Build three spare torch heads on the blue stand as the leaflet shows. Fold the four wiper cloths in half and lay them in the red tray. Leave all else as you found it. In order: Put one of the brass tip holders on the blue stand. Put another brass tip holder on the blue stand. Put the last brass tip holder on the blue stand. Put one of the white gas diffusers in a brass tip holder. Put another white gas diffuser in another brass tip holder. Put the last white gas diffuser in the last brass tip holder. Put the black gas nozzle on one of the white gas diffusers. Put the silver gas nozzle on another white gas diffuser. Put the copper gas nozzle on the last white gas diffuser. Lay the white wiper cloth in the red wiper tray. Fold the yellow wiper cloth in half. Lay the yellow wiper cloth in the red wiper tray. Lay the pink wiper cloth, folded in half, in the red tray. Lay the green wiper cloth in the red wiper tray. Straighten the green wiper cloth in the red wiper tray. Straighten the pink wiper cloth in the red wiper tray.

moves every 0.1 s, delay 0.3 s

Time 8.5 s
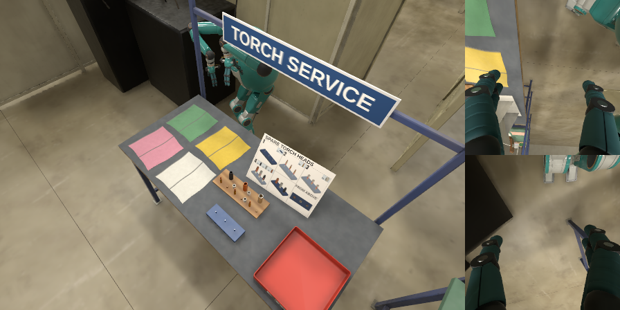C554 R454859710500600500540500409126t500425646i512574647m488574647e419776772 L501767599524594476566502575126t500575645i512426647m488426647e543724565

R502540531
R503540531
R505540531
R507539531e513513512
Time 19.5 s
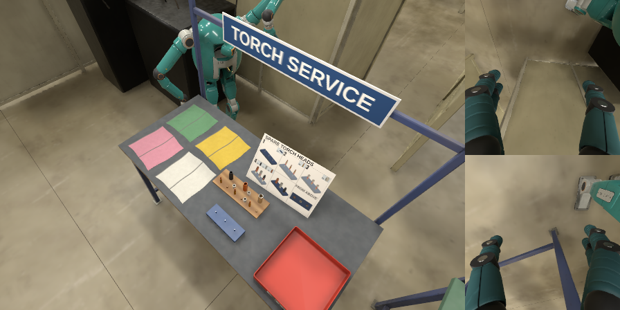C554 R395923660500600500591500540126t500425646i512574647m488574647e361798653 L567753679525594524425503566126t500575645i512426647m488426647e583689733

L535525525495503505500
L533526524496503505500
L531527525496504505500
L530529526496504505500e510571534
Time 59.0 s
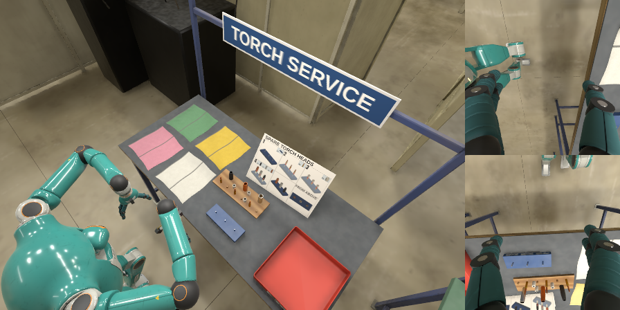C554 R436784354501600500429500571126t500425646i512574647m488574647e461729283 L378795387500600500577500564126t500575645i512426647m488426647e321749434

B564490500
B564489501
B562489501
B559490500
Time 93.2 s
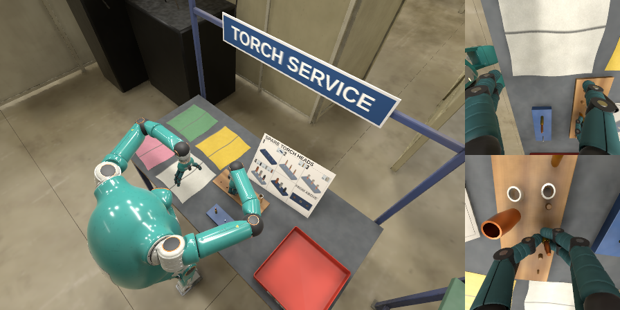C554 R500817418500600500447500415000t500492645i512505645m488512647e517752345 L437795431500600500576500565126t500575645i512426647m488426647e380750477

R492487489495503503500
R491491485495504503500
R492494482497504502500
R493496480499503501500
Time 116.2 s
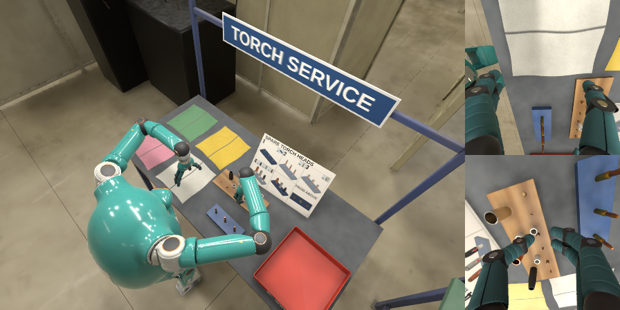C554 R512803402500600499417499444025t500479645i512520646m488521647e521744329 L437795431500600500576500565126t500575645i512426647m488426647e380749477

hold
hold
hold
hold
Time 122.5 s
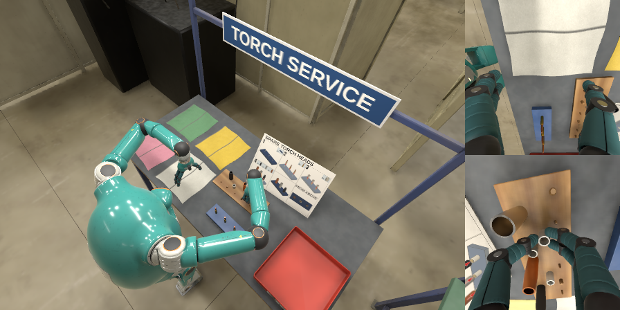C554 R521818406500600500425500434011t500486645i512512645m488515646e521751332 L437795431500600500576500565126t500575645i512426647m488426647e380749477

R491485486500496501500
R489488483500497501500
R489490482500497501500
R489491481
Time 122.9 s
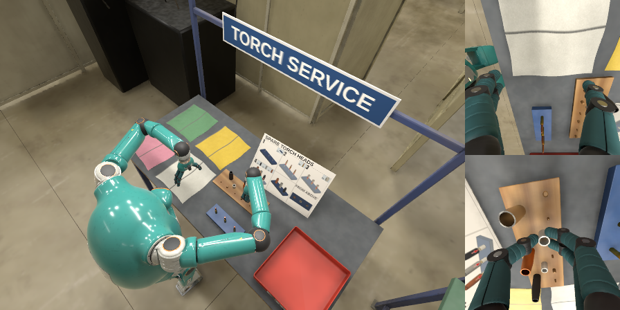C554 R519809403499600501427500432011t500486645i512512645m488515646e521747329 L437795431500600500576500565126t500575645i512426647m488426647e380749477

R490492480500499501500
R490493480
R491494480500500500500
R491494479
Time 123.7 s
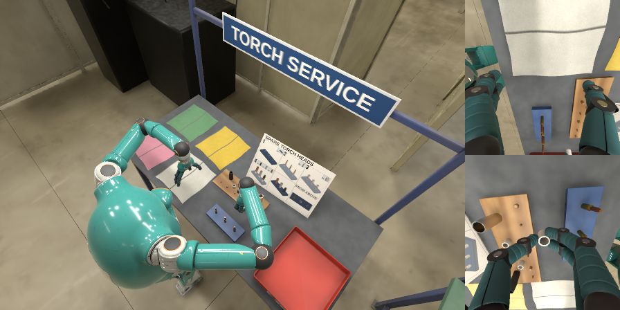C554 R510802386498600501429500429011t500486645i512512645m488515646e522742312 L437795431500600500576500565126t500575645i512426647m488426647e380750477

R491497478
R490499479
R490500479
R489501479
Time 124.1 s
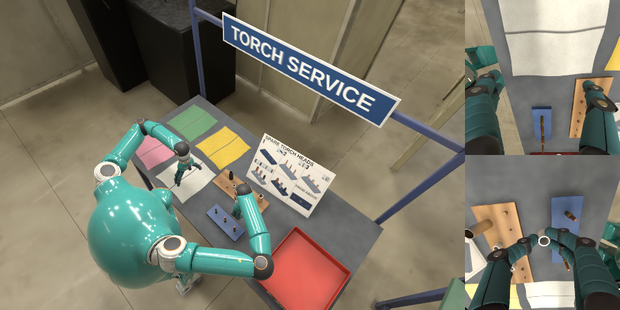C554 R506800375498600501429500429011t500486645i512512645m488515646e521738301 L437795431500600500576500565126t500575645i512426647m488426647e380749476

R488504481
R489507483
R494505490
R498501497
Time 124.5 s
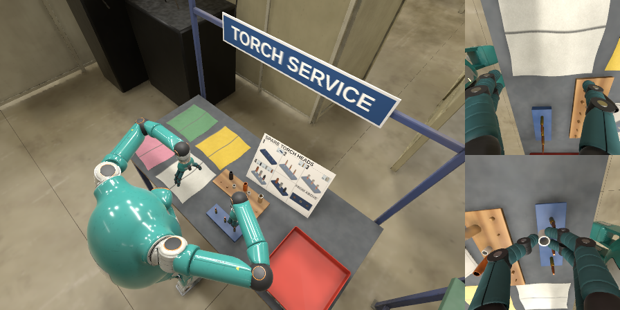C554 R501800367498600501429500429011t500486645i512512645m488515646e519736294 L437795431500600500576500565126t500575645i512426647m488426647e380749476

hold
hold
R500500500
hold
R500501500
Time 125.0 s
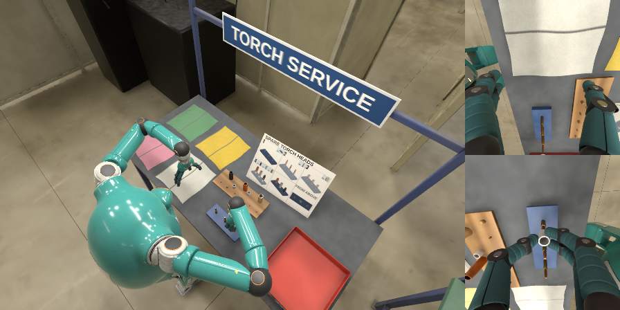C554 R499802363498600501429499429011t500486645i512512645m488515646e518735290 L437795431500600500576500565126t500575645i512426647m488426647e380749476

R501503500
R501505500
R501507500
R501509500
R500510499
R500510500
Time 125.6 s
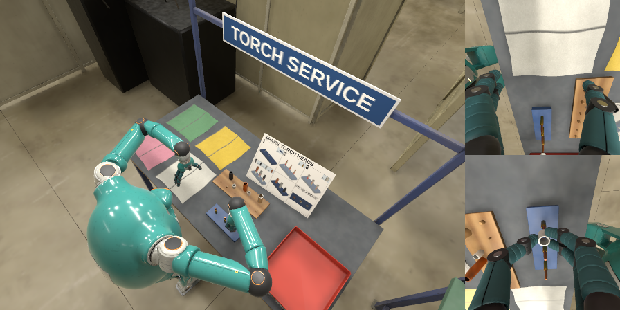C554 R499803363498600501429499429011t500486645i512512645m488515646e518736290 L437795431500600500576500565126t500575645i512426647m488426647e380749476

R500510500
R500508500
hold
hold
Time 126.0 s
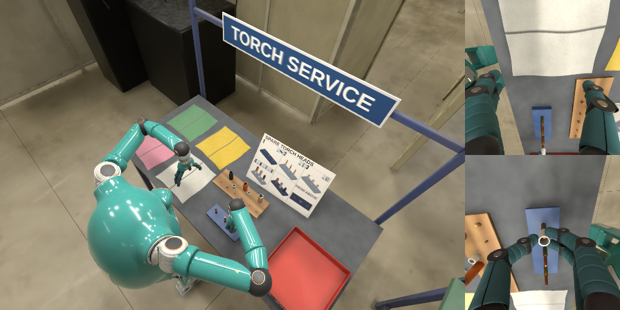C554 R499807363498600501429499429011t500486645i512512645m488515646e518738291 L437795431500600500576500565126t500575645i512426647m488426647e380749476

hold
R500502500
R500504499
R499505499
R499505500
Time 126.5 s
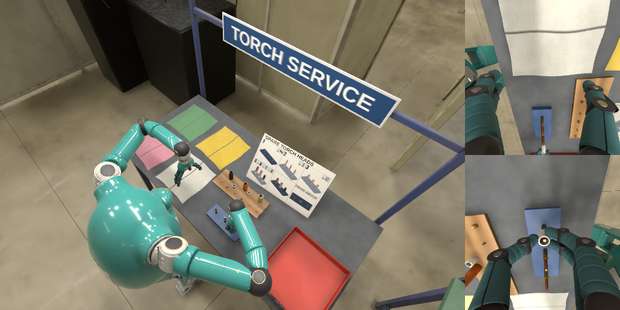C554 R499809363498600501429499429011t500486645i512512645m488515646e518739291 L437795431500600500576500565126t500575645i512426647m488426647e380749476

R500505501
R501505500
R500505500
R500505500
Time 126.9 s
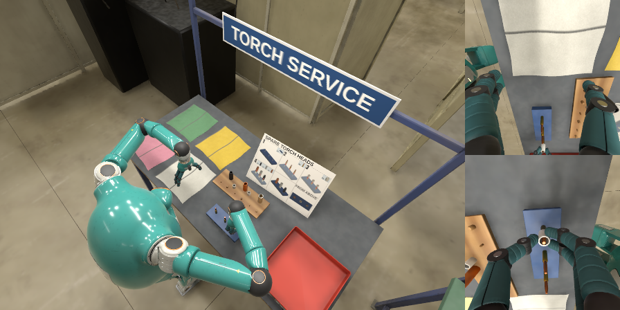C554 R499811363498600501429499429011t500486645i512512645m488515646e518739291 L437795431500600500576500565126t500575645i512426647m488426647e380749476

R500503500
hold
hold
R500504500
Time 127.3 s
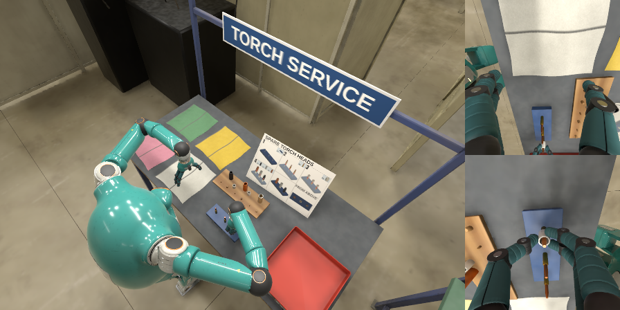C554 R499813363498600501429499429011t500486645i512512645m488515646e518741291 L437795431500600500576500565126t500575645i512426647m488426647e380749476

R500508500
R500509500
R500509500
R500508500
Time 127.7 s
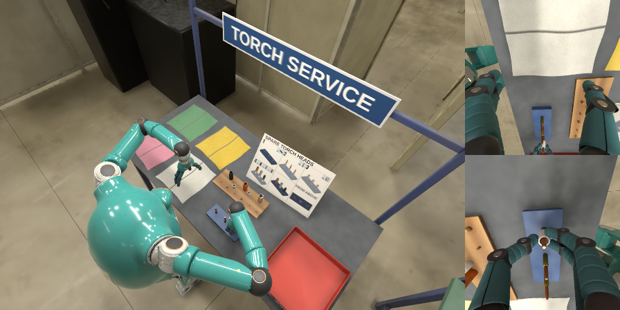C554 R499814363498600501429499429011t500486645i512512645m488515646e518741291 L437795431500600500576500565126t500575645i512426647m488426647e380749476

R500507500
R500505500
R500504500
R500504500
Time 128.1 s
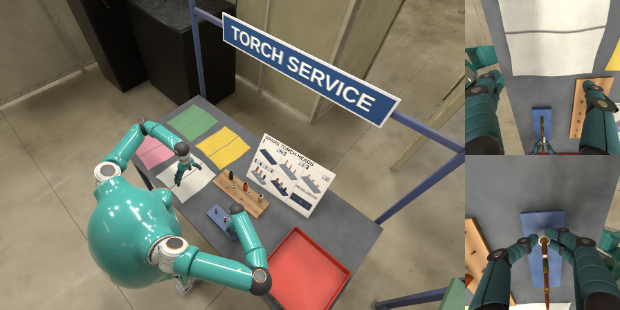C554 R499818363498600501429499429011t500486645i512512645m488515646e519744292 L437795431500600500576500565126t500575645i512426647m488426647e380749476

R500504500
R500504499
hold
hold
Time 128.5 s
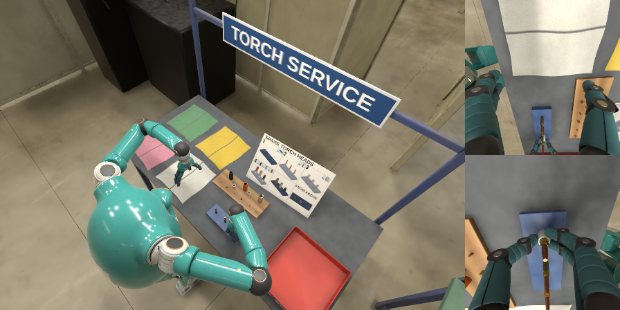C554 R499819363498600501429499429010t500486645i512511645m488515646e519744292 L437795431500600500576500565126t500575645i512426647m488426647e380749476

R500501499
R500499499
R500498500
R500497500
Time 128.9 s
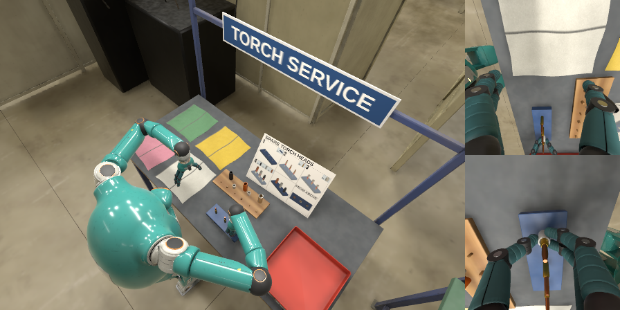C554 R499820363498600501429499429010t500486645i512511645m488515646e519744292 L437795431500600500576500565126t500575645i512426647m488426647e380749476

hold
hold
hold
R500501500
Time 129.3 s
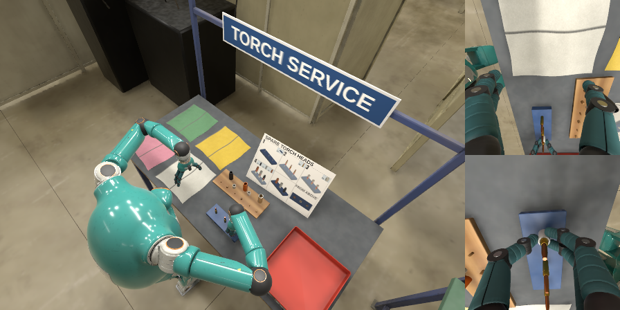C554 R499819363498600501429499429010t500486645i512511645m488515646e519744292 L437795431500600500576500565126t500575645i512426647m488426647e380749476

R500503500t500504498m500494498
Rt500501500i500499500m500498500
Rt500499500i500501500m500501500
Rt500498500i500502500m500502500
Rt500497500i500504500m500504500
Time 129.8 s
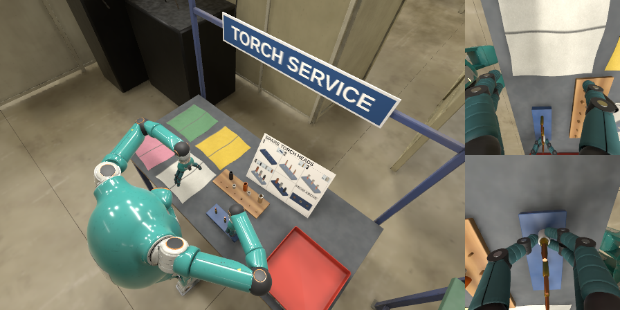C554 R499819363498600501429499429011t500485645i512511645m488515646e519744292 L437795431500600500576500565126t500575645i512426647m488426647e380749476

Rt500496500i500505500m500504500
Ri500505500
Rt500497500i500505501
Ri500504501
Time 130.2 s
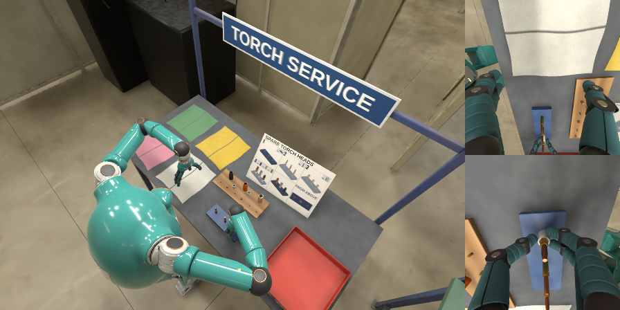C554 R499819363498600501429499429016t500482645i512514645m488518646e519744292 L437795431500600500576500565126t500575645i512426647m488426647e380749476

Rt500498500i500503501
hold
Rm500501500
hold
hold
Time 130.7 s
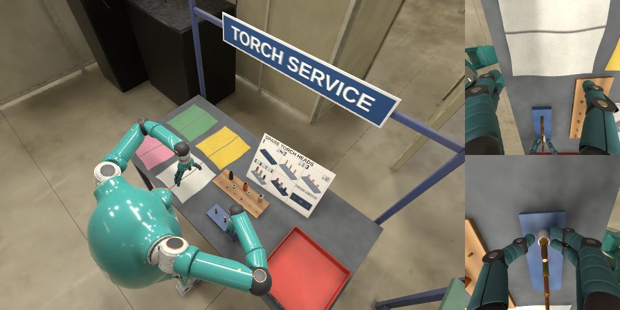C554 R499819363498600501429499429025t500478645i512520646m488521646e519744292 L437795431500600500576500565126t500575645i512426647m488426647e380749476

R500488500e500490499
R500476500
R500471500
R500472501
R502474504
R504478509500500499500
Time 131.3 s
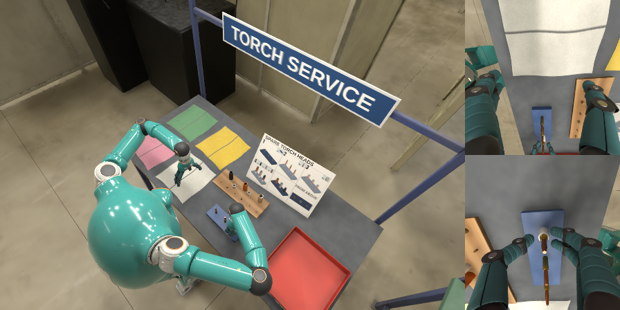C554 R499814363498600501429499429025t500478645i512520646m488521646e519741291 L437795430500600500576500565126t500575645i512426647m488426647e380750477

R507485517
R509491523499501500500
R511495525499501500500
R511497526
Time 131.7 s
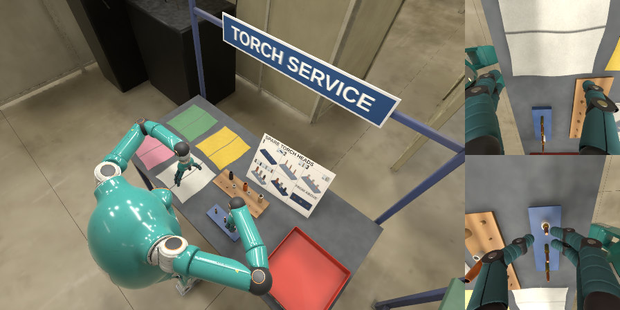C554 R500803365499600501429500429025t500478645i512520646m488521646e518736292 L437795430500600500576500565126t500575645i512426647m488426647e380749477

R510498525500501499500
R510499526
R510500526
R509501526e501502525
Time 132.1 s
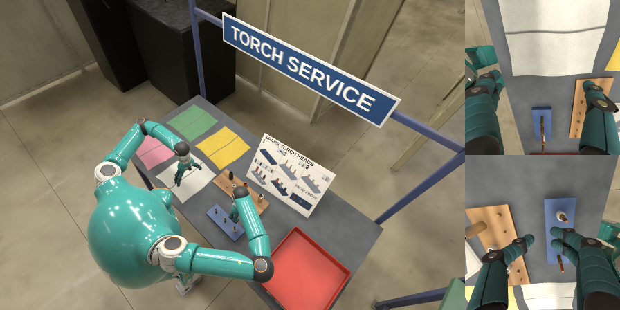C554 R505800376499600500429499430025t500478645i512520646m488521646e521738302 L437795431500600500576500565126t500575645i512426647m488426647e380750477

R508501526
R508501527
R508503527500501500500
R508502527
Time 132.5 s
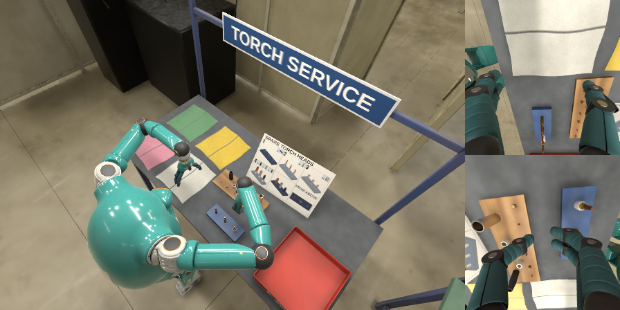C554 R509800387499600500428500431025t500478645i512520646m488521646e522741313 L437795431500600500576500565126t500575645i512426647m488426647e380749477

R508502526
R508502526
R510503526
R511504525500501499500
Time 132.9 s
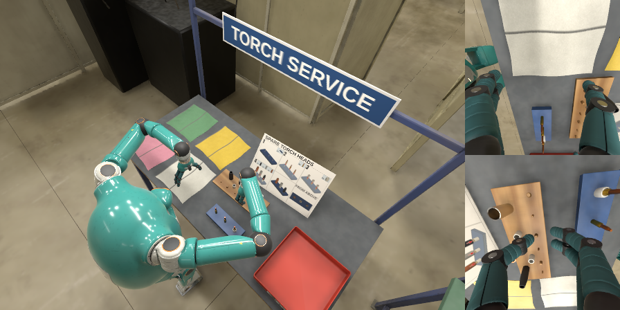C554 R513801399499600500428499431025t500478645i512520646m488521646e522743325 L437795431500600500576500565126t500575645i512426647m488426647e380749476

R512508523
R511510521
R507506512
R502502504
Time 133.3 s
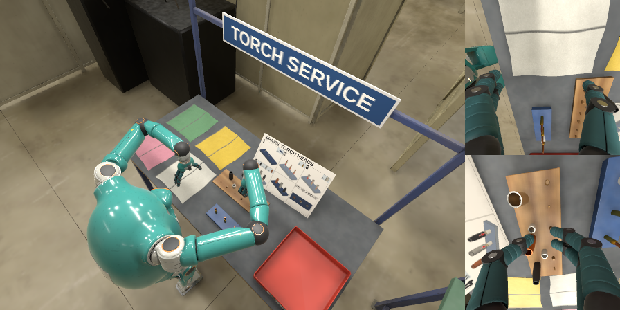C554 R517802411500600500427500432025t500478645i512520646m488521646e520745336 L437795431500600500576500565126t500575645i512426647m488426647e380749476

R500500500501500500500
hold
R501501500
R501505501
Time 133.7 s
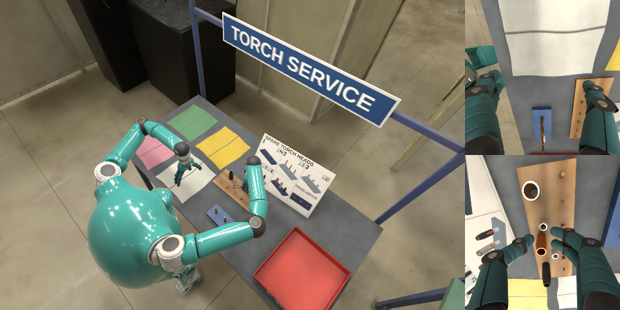C554 R520805416500600500427500432025t500478645i512520646m488521646e518746341 L437795431500600500576500565126t500575645i512426647m488426647e380749476

R500509501
R500512501
R500512501
R500512500
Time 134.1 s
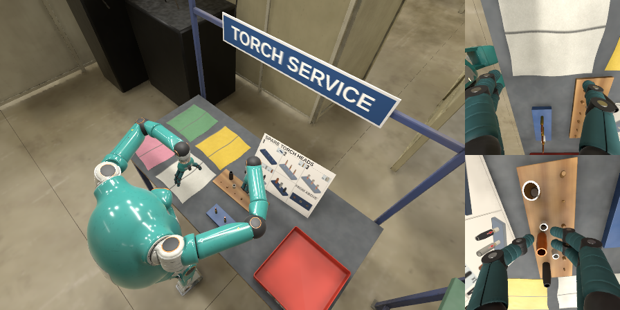C554 R520806416500600500427500432025t500478645i512520646m488521646e518747341 L437795431500600500576500565126t500575645i512426647m488426647e380749476

R500512500
R500512500
R500512500e500502501
R500512500
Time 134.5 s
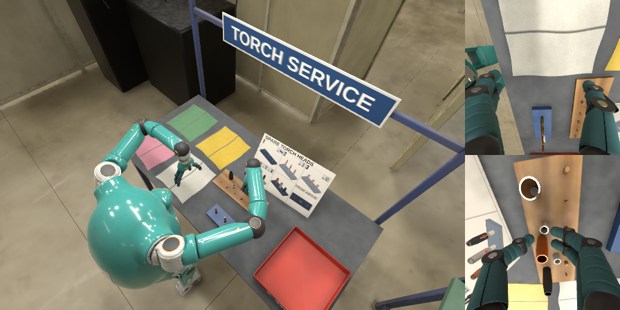C554 R520812417500600500427500432025t500478645i512520646m488521646e518750342 L437795431500600500576500565126t500575645i512426647m488426647e380749476

R500511500
R500512500
R501511500
R501507500
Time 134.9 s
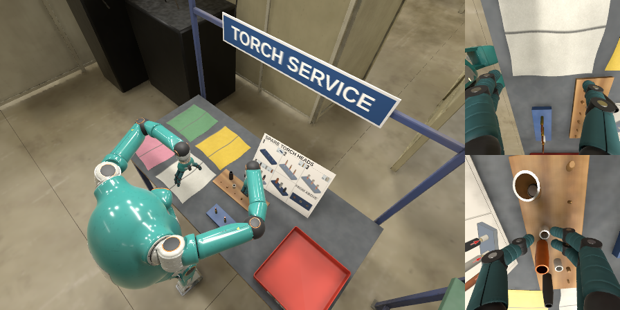C554 R520816417500600500427500432025t500478645i512520646m488521646e518751342 L437795431500600500576500565126t500575645i512426647m488426647e380750477

hold
hold
hold
Rt500504500i500496500m500495500
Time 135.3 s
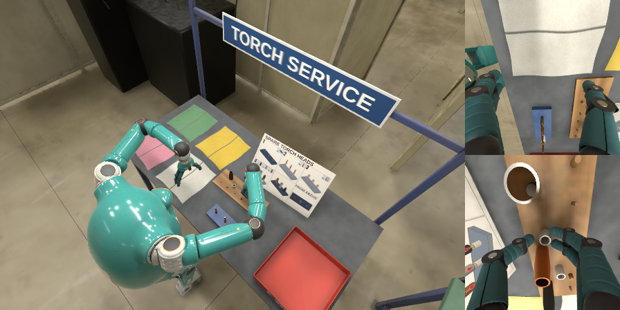C554 R521821417500600500427500432025t500478645i512520646m488521646e517754342 L437795431500600500576500565126t500575645i512426647m488426647e380749477

R499500499
hold
Rt500504500i500496500m500495500
Ri500496500m500495500
Rt500504500
Rt500501500i500501500m500499499
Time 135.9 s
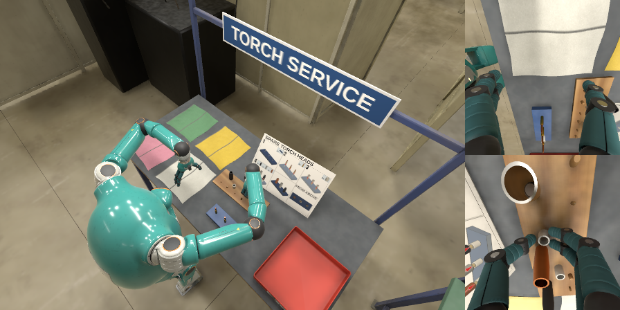C554 R520821417500600500427500432018t500482645i512517646m488517646e518754342 L437795431500600500576500565126t500575645i512426647m488426647e380749477

Rt500504498i500499499m500497498
Rt500505498i500498499m500495498
Rt500505498i500496499m500494498
hold
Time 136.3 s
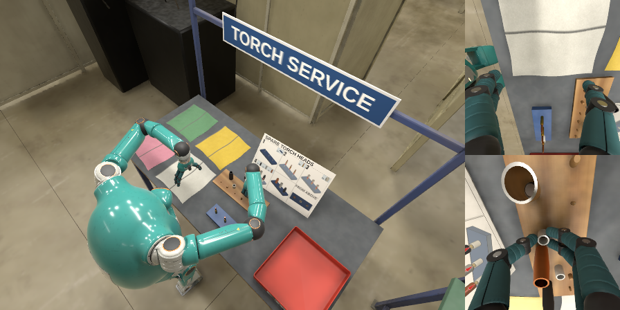C554 R520821417500600500427500432013t500484645i512514646m488515647e518754342 L437795431500600500576500565126t500575645i512426647m488426647e380749477

Rm500493498
Ri500499500
Rm500494499
hold
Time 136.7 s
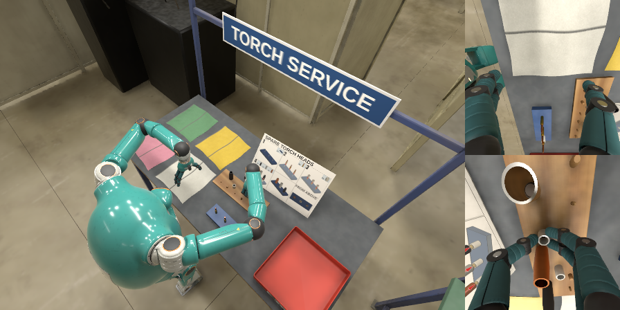C554 R520821417500600500427500432011t500485645i512512645m488515646e518754342 L437795431500600500576500565126t500575645i512426647m488426647e380749477

hold
hold
hold
Ri500498499m500493497
